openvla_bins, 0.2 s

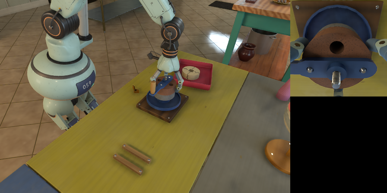R 92 -51 897, -3 77 64, 89 -26 36, 97, tips 0 -60 147, 48 28 146, -46 26 146. Base. Camera 638, 3 -77 -64

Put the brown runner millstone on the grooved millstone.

128 128 128 128 128 128 224 128 120 128 137 134 128 117 134 128 128 128 128
